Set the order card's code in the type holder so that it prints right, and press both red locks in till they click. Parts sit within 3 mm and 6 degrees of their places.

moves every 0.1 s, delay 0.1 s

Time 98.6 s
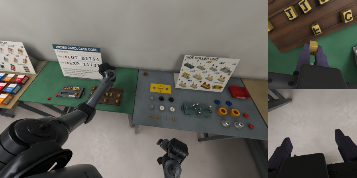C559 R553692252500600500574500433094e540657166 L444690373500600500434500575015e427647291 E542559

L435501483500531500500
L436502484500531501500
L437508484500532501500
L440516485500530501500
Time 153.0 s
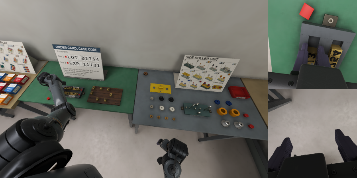C559 R553692252500600500574500433094e540657166 L346699359500600500511500599021e405639295 E542559

hold
L500501500
hold
hold
L500501500500500500516
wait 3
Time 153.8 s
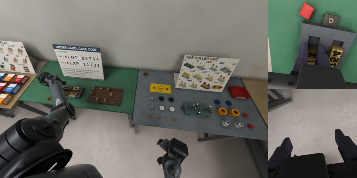C559 R553692252500600500574500433094e540657166 L346699359500600500511500599021e405638295 E542559

hold
hold
L504494500
L512484500
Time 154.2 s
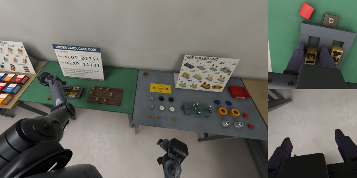C559 R553692252500600500574500433094e540657166 L346698359500600500511500599037e405639294 E542559

L527481499
L545488498
L557496497
L563499496
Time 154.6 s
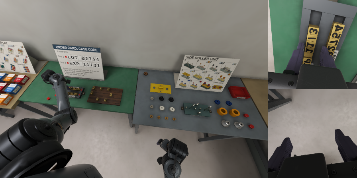C559 R554692252500600500574500433094e540657166 L364692358500600500511500599037e410646286 E542559

L564500497500501500500
L564500497
L564500497e506507484
L564500497e504505488
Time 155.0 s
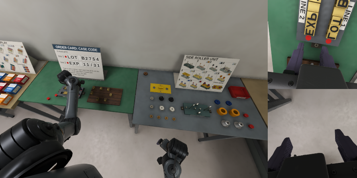C559 R554692252500600500574500433094e540657166 L392692357499600500512500599037e414651276 E542559

L564501497e505505491
L565501497
L564501497
L564501498
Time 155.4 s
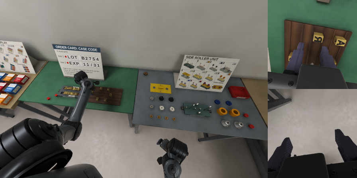C559 R553692252500600500574500433094e540657166 L420692356499600500512500599037e416652273 E542559

L562501498500501499500
L560501498
L549500498
L533500498
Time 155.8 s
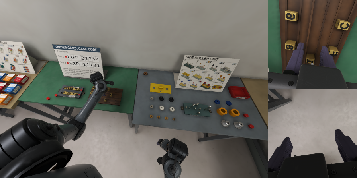C559 R554692252500600500574500433094e540657166 L445693355500600500513500599037e421652276 E542559

L518500499
hold
hold
hold
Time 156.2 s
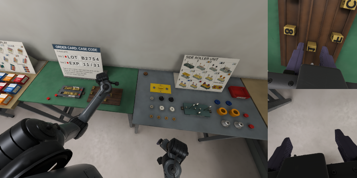C559 R553692252500600500574500433094e540657166 L449693355500600500513500599037e422652276 E542559

hold
L500505500500498500500
L500510500500496500500
L501513499500496500500
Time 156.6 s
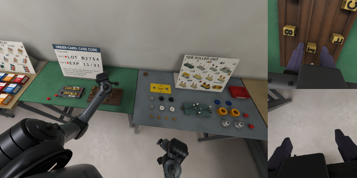C559 R553692252500600500574500433094e540657166 L449695355500600500510500599037e424653276 E542559

L500513500
L500510500
L500505500500500500463
L500502500
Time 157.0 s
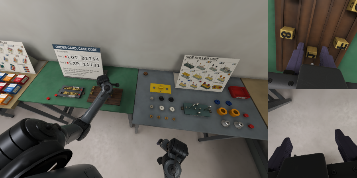C559 R553692252500600500574500433094e540657166 L449699354500600500508500600037e426654274 E542559

hold
hold
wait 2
L500499500
L500491500
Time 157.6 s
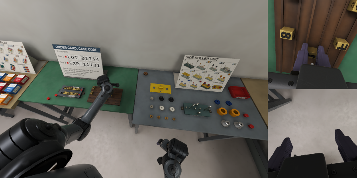C559 R553692252500600500574500433094e540657166 L449699354500600500508500600021e426654274 E542559

L500481500
L499473501
L496470500
L486478501
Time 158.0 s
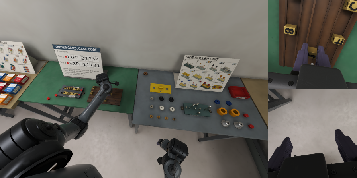C559 R553692252500600500574500433094e540657166 L449690355500600501508499600021e419651278 E542559

L473490501501500500500
L456498502
L443501502502500500500
L437500503502501500500
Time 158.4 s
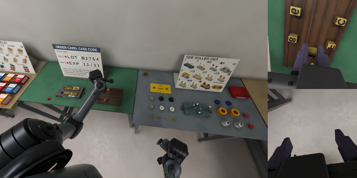C559 R554692252500600500574500433094e540657166 L434686355500600502508498600021e415651274 E542559

L436500503502501500500
L436500504502500500500
L436500503502500500500
L435501503502501501500
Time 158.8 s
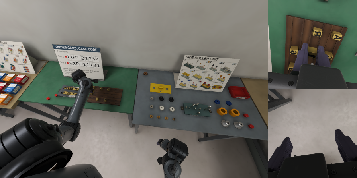C559 R553692252500600500574500433094e540657166 L407686356502600505509495599021e414652273 E542559

L435501503502501501500
L436500504502501500500
L436499504502500500500
L436499504502500501500
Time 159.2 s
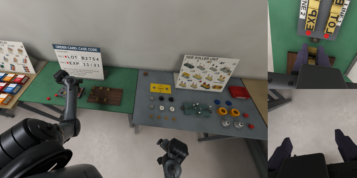C559 R553692252500600500574500433094e540657166 L378686357502600508510492599021e413649279 E542559

L436501504503501501500
L438505504
L443509504502500501500
L457511503
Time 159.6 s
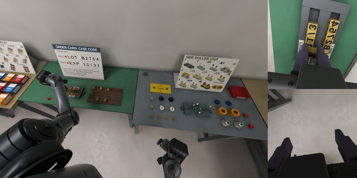C559 R553692252500600500574500433094e540657166 L351688359502599511511489599021e408642291 E542559

L473512502501501501500
L488509501
hold
hold
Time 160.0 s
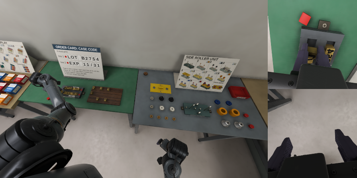C559 R553692252500600500574500433094e540657166 L341692359502599512512488599021e406639295 E542559

hold
L501505501
L501510501
L502511501
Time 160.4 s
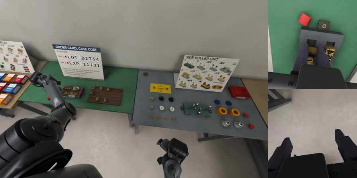C559 R553692252500600500574500433094e540657166 L341694359501599512512488599021e406639295 E542559

L501508500
L500504499
L500501498
L500502499496500500500
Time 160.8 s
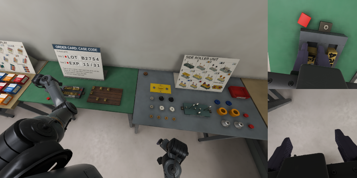C559 R553692252500600500574500433094e540657166 L341697359501599512512488599021e407639295 E542559

L500503501493500500500
L500503502492500501500
L501503502493500501500
L501504501
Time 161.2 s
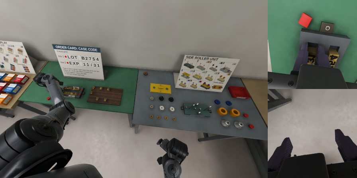C559 R553692252500600500574500433094e540657166 L342698359500600502512498599021e403636297 E542559

L500503501
hold
hold
L501501500500500500516
hold
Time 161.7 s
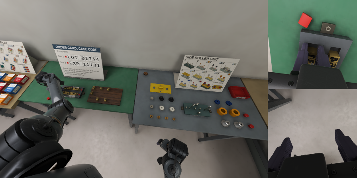C559 R553692252500600500574500433094e540657166 L342699359500600500512500599021e403635298 E542559

hold
hold
hold
hold
L500498500
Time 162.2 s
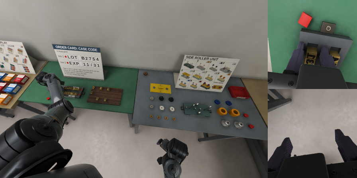C559 R553692252500600500574500433094e540657166 L342699359501600500512500599037e403635298 E542559

L500489500
L498479499500500500540
L494476493500500500540
L491479486500500500540
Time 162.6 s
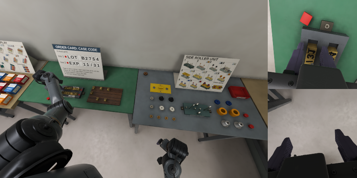C559 R553692252500600500574500433094e540657166 L340690358500600500512500599050e401636295 E542559

L494489489500500500540
L498497496500500500537
hold
hold
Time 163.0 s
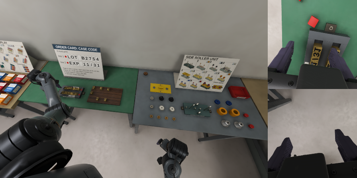C559 R554692252500600500574500433094e540657166 L339689356500600500512500599087e400637293 E542559

hold
hold
hold
L493492498500500500460
L484483495500500500460
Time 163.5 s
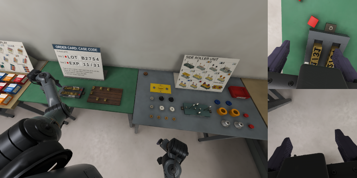C559 R554692252500600500574500433094e540657166 L339688355500600500512500599094e399636293 E542559

L471469491500500500460
L461459487500500500460
L456454486500500500463
L459456486
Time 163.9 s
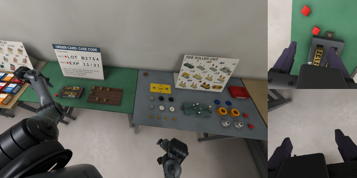C559 R553692252500600500574500433094e540657166 L325674351500600501512499599054e388628293 E542559

L500500500
hold
hold
hold
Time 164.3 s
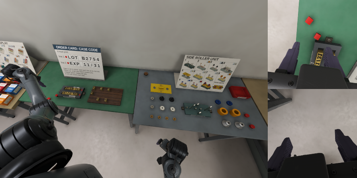C559 R555692252500600500574500433094e540657166 L324671350501600500512500599054e389628293 E542559

hold
hold
hold
R500503500 L501503500
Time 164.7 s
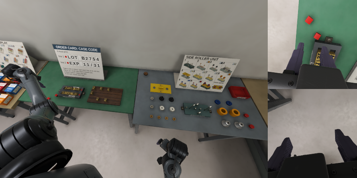C559 R554692252500600500574500433094e540657166 L323671350500600500512500599037e388628293 E542559

R499510500e499509500 L500509500e500509500
R500518500e500518500 L500518500e500518500
R501523499e500522500 L500524499e501523500
R500524500e499521500 L500525500e501522501
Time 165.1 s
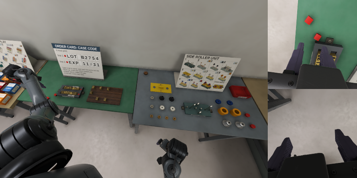C559 R551693252500600500574500433094e537658166 L321672351500600500512500599037e386629294 E542559

R499523500e499521500 L500524501e501521501
R500518500e501521500 L500518501e499520500
R501510500e503517501 L500509500e498516499
hold
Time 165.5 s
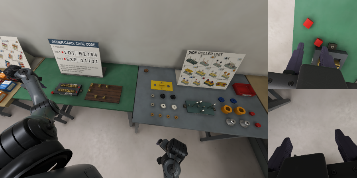C558 R551692251500600500574500433094e537656165 L321671350500600500512500599037e386628293 E542559

hold
hold
hold
L499502499
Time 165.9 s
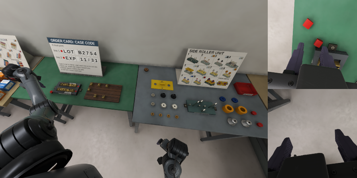C559 R549692250500600500574500433094e535657164 L319671350500600500513500599037e384628293 E542559

L495504497
L489507493
L480512488500501500500
L474516484501504501500
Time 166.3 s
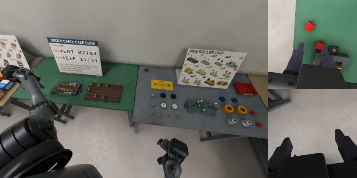C559 R549692251500600500574500433094e535657165 L316673348501600500513500599037e383627293 E542559

L476514487504513502500
L483510492507523503500
L492506498511533505500
L498502502513541506500
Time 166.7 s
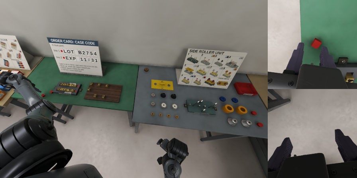C559 R549692250500600500574500433094e535657165 L307678344499600508538493592037e384629291 E542559

L501500503514544506500
L500499504514544507500
L501499504514544507500
L502499503513544506500
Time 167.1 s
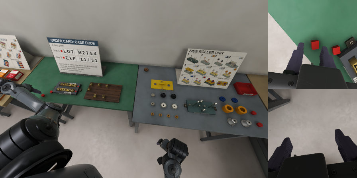C559 R549692250500600500574500433094e535657165 L307679345502596530587484547037e388632292 E542559

L503498502513545506500
R499500500 L503499502514544506500
L503504501514543506500
L503509500512540506500
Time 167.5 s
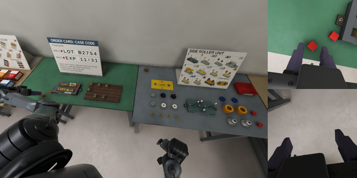C559 R549692250500600500574500433094e535657164 L308679346519589542597489479037e382625293 E542559

L502508500509530505500
L501504501506519503500
L501502500503509501500
L501501500501503500500
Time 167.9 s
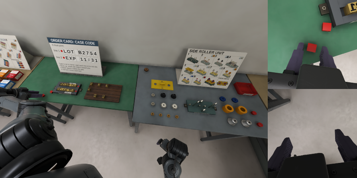C559 R549692250500600500574500433094e535657164 L309681346531585543581500442037e374620290 E542559

hold
hold
L499504499
L499509499500498500500
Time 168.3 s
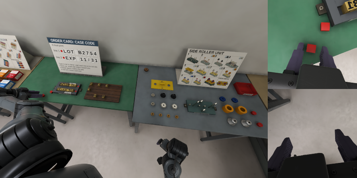C559 R549692250500600500574500433094e535657164 L309682346531585543581500441037e373619290 E542559

L499512499
L500512499
L500508500
L499504500499500500463
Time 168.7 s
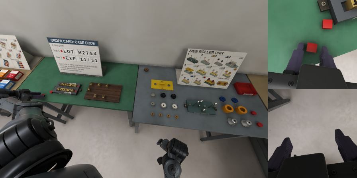C559 R549692250500600500574500433094e535657164 L309686346531584544582500442037e372619288 E542559

L499502500
hold
hold
hold
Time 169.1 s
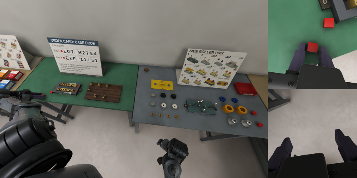C559 R549692250500600500574500433094e535657164 L309687346531585543582500442021e372618288 E542559

hold
L501499500
L501493500
L500484500
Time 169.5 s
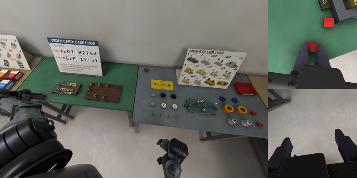C559 R549692250500600500574500433094e535657164 L309686346531585543582499442021e372619288 E542559

L500475500499502501500
L501471500496506503500
L503479498491513508500
L505491496486519513500
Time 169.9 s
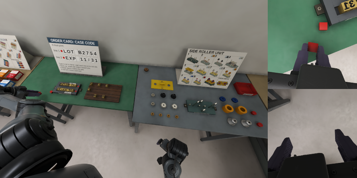C559 R549692251500600500574500433094e535657164 L309675345529590534576501435021e375619292 E542559

L506499494483524518500
L505501494483527521500
L503502495485528524500
L502501497488528525500
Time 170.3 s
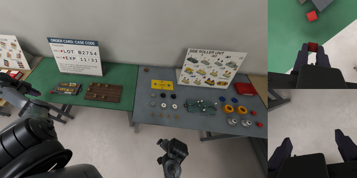C559 R549692251500600500574500433094e535657164 L311675343505600503545500411021e379625290 E542559

L502500498491528526500
L502499500494528527500
L502498501497528528500
L501498503500528528500
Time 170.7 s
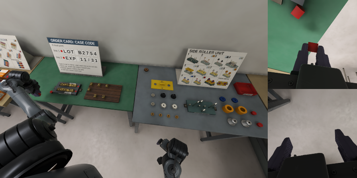C559 R549692251500600500574500433094e535657164 L312675343463593499503500400021e382636275 E542559

L502497504503527526500e478498428
L502496505505526525500e473484426
L504497506508525524500e470469431
L504497507510524522500e470459443
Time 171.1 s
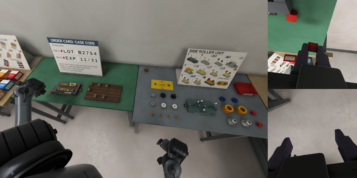C559 R549692250500600500574500433094e535657165 L314674345435572525464500407021e370630245 E542559

L503502505510520518500e476462464
L501509504509515514500e487478482
L500517503506509509500e499498494
L499523501e505508503
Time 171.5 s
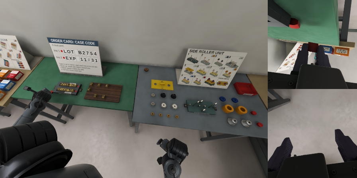C559 R549692250500600500574500433094e535657165 L316679347431554548443500418021e365621235 E542559

L499522501e505508506
L499515501
L499508500
hold
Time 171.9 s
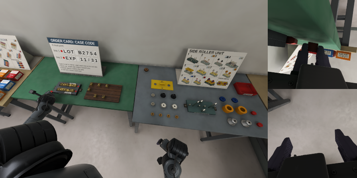C559 R549692250500600500574500433094e535657164 L316686347431553549442500418021e366623237 E542559

L500500500
hold
hold
L500500500
L500502500500500500516
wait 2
L500502500500500500500
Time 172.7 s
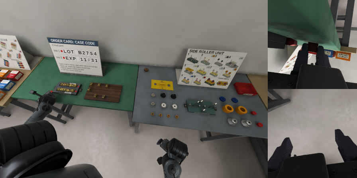C559 R549692250500600500574500433094e535657164 L316686347431553549443500418032e366623237 E542559

hold
L499494500
L499485500499500498500
L499480501495500493500e507507493
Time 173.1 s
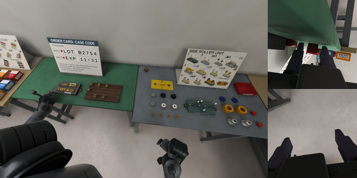C559 R549692250500600500574500433094e535657164 L316685347431553549443500418037e366622236 E542559

L498478503491500487500e521525502
L498480503489500484500e530538520
L498492501486500481500e528536542
L497504499484500478500e520523562
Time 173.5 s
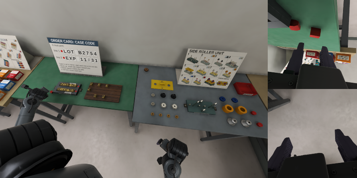C559 R549693250500600500574500433094e535657164 L315676348443572540443500418037e376636245 E542559

L497508500484500477500e511506573
L497508501483500476500e507492581
L498507502482500475500e501477582
L501505503482500474500e491462568
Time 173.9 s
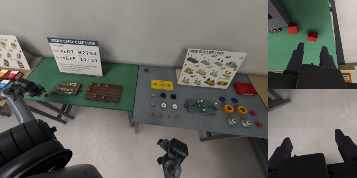C559 R549692250500600500574500433094e535657164 L313680348473594520443500418037e380633278 E542559

L502502502485501479500e484459544
L501499501489501486500
L500499499494500493500
hold
